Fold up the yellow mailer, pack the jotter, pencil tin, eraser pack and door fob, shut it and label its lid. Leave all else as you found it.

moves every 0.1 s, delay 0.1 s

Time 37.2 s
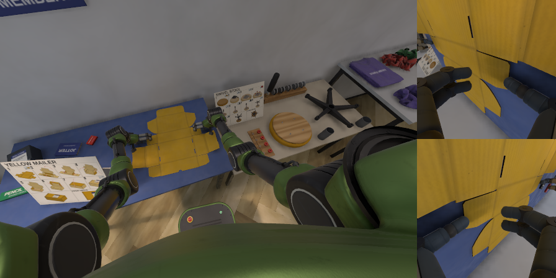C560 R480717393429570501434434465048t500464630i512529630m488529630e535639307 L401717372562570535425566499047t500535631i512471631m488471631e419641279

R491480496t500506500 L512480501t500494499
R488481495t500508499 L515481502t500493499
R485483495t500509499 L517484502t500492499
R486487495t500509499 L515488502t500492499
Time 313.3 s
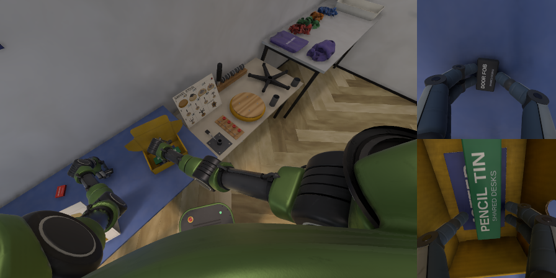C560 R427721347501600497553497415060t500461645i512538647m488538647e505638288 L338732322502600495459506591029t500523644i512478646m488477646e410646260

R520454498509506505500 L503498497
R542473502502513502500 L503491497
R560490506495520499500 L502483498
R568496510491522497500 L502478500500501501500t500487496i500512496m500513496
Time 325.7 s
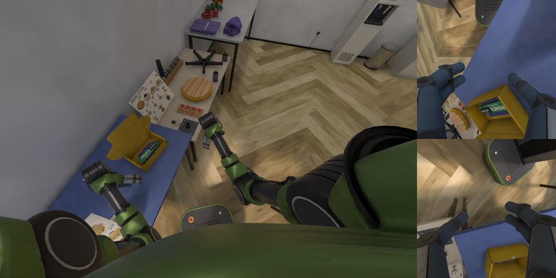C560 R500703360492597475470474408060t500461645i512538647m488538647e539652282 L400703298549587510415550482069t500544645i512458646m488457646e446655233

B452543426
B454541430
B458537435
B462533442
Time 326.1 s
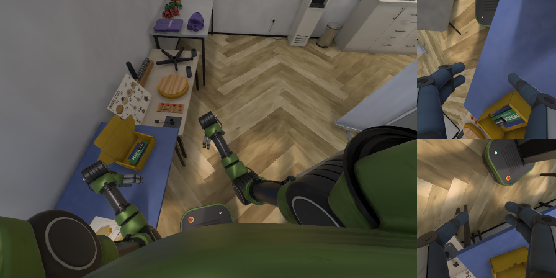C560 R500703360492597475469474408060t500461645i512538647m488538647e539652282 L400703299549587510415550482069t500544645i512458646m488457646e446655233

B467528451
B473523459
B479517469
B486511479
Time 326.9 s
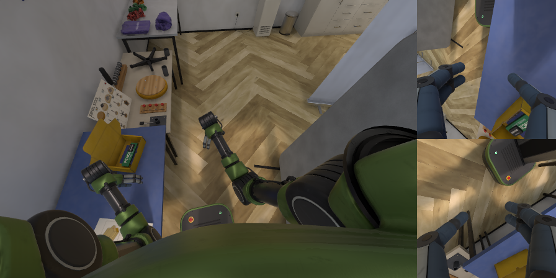C560 R500703360492597475469474408060t500461645i512538647m488538647e540652281 L400703299549587510415550482069t500544645i512458646m488457646e446655233

hold
hold
hold
hold
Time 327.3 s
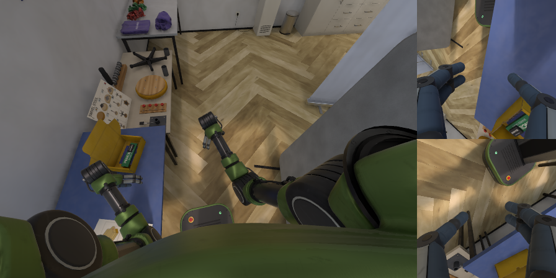C560 R500703360492597475469474408060t500461645i512538647m488538647e540652281 L400703298549587510415550482069t500544645i512458646m488457646e446655233

hold
hold
L482506484497496500500
L464512467495492500500
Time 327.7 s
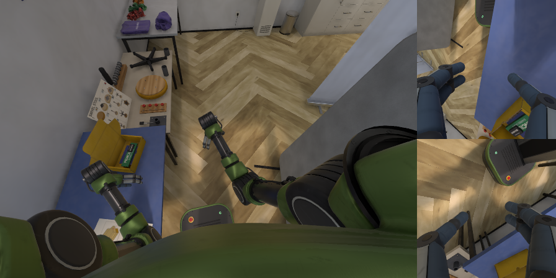C560 R500703360492597475469474408060t500461645i512538647m488538647e539652281 L399704297549587510415550481069t500544645i512458646m488457646e446655233

L451516455494489500500
L449517452494489500500
L449517451494488501500
L450516450495486502500
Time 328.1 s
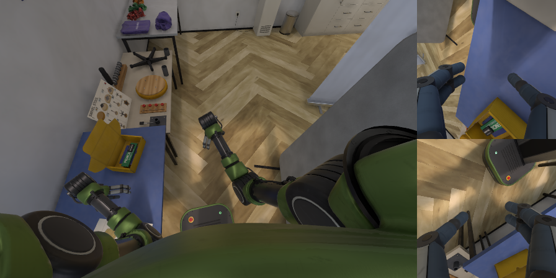C560 R500703360492597475469474408060t500461645i512538647m488538647e539652281 L383709283548587510419549468069t500544645i512458646m488457646e444655235

L451515449495485503500
L452514448496484503500
L453514447496484503500
L453514446496483504500
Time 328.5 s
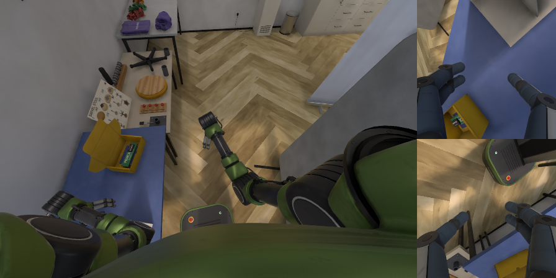C560 R500703360492597475469474408060t500461645i512538647m488538647e539652281 L363716263544589516427545449069t500544645i512458646m488457646e434655238

L453514445495483504500
L454514445495482505500
L455514445494482505500
L456514445494482506500
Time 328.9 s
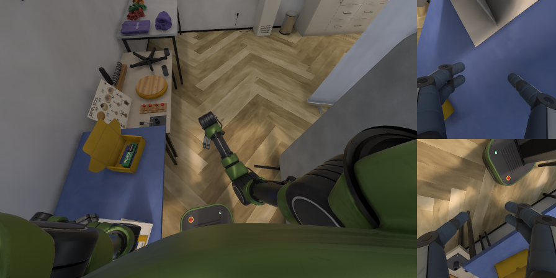C560 R500703360492597475469474408060t500461645i512538647m488538647e540652281 L346721244536591520438539432069t500544645i512458646m488457646e423653237

L457514445494483507500
L458515444494483509500
L459516444493484511500
L460517444492485513500
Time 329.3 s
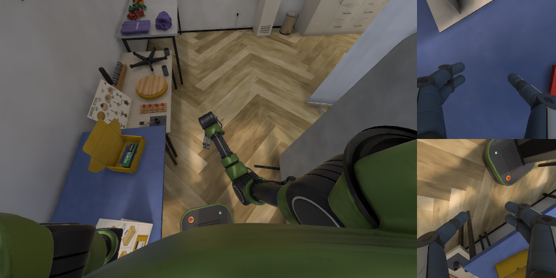C560 R500703360492597475469474408060t500461645i512538647m488538647e540652281 L332726227525595520450530419069t500544645i512458646m488457646e413650235

L461519444492486517500
L464519446492488520500
L471517454493491520500
L478513465495494518500
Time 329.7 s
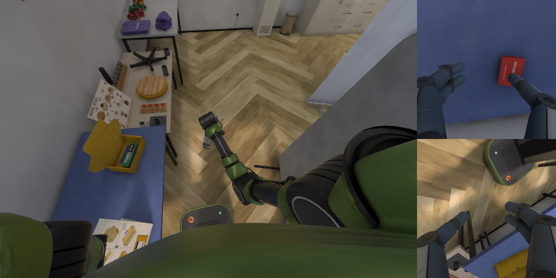C560 R500703360492597475469474408060t500461645i512538647m488538647e540652281 L318733207503599514460514409069t500544645i512458646m488457646e404647230

L488507479497497512500
hold
L500500498
hold
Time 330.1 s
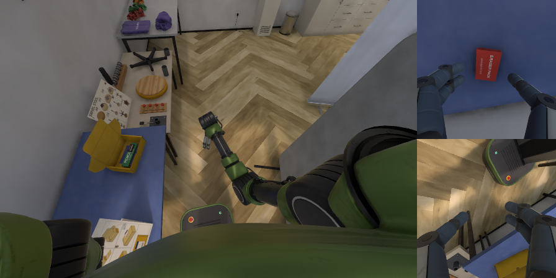C560 R500703360492597475469474408060t500461645i512538647m488538647e540652281 L313736200489599510462505408069t500544645i512458646m488457646e404646227

hold
L501507499t500496500i500504500m500504500
L501515499t500495500m500503500
L501520499t500496500m500503500
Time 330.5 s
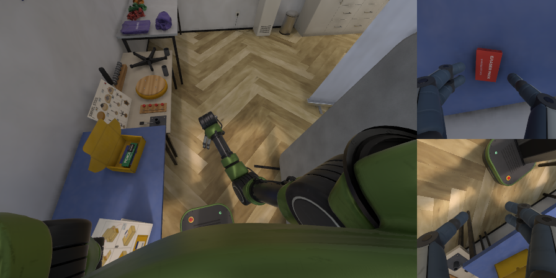C560 R500703360492597475469474408060t500461645i512538647m488538647e540652281 L313739200489599510462505408065t500541645i512460646m488460646e402645227

L501519500t500496500i500503500m500503500
L502513500t500491499i500507499m500508499
Lt500493500i500507500m500507500
Lt500488501i500512500m500512500
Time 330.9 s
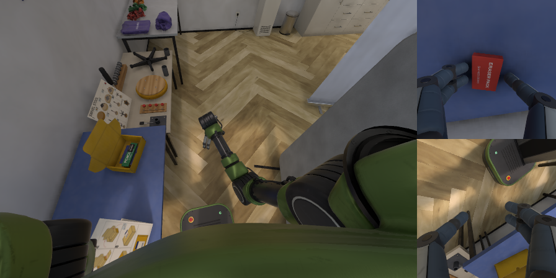C560 R500703360492597475469474408060t500461645i512538647m488538647e540652281 L313743200489599509462504408053t500535644i512466646m488466646e398643226

Lt500489501i500511501m500511501
Lt500495501i500503501m500503501
Lt500494499i500504499m500504499
Lt500488496i500508497m500508497
Lt500484495i500511497m500511497
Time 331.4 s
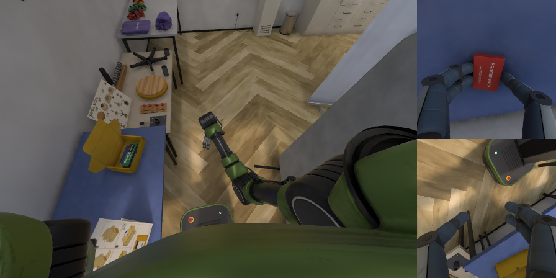C560 R500703360492597475469474408060t500461645i512538647m488538647e539652281 L312743200488599509462504408041t500530645i512473647m488472647e398643226

L503503501
Lt500484496i500512497m500512497
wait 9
L503501501
L503495501
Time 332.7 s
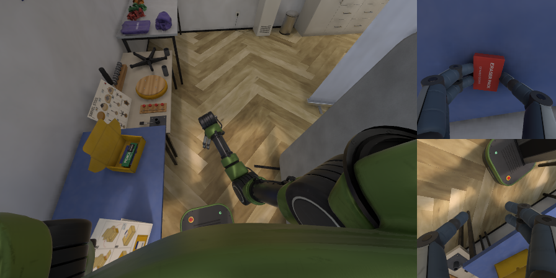C560 R500703360492597475469474408060t500461645i512538647m488538647e539652281 L312743200489599509462504408039t500528644i512473646m488473646e398643226

L503488500
L501481499
L502477503501501500500
L509474522502505497500
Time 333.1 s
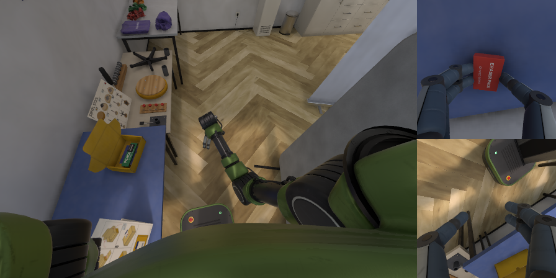C560 R500703360492597475469474408060t500461645i512538647m488538647e540652281 L313738201489599510462505408038t500528644i512473646m488473646e403646227

L517472544505509493500
L523472559506513491500
L525473565506516491500
L526475566504518493500
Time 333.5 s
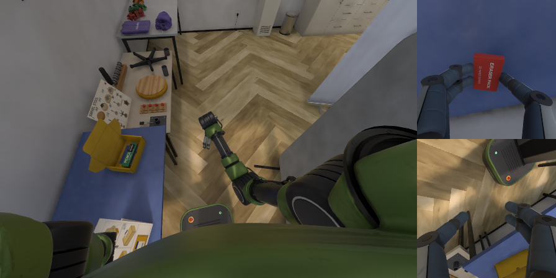C560 R500703360492597475469474408060t500461645i512538647m488538647e540652281 L320729219500599516450514414038t500528644i512473646m488473646e412650233

L527477567504519494500
L528481567503520497500
L529484568502521499500
L530488568502521502500
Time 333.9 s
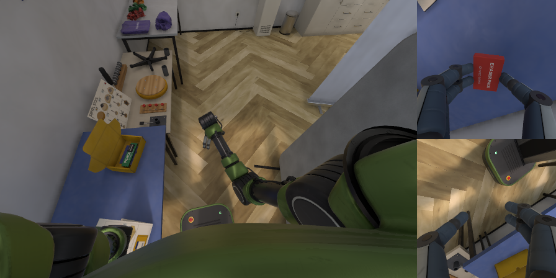C560 R500703360492597475469474408060t500461645i512538647m488538647e540652281 L330722243509598517432519429038t500528644i512473646m488473646e423653238

L531490569502521504500
L531493569502521506500
L531494569501521508500
L531496569501521508500
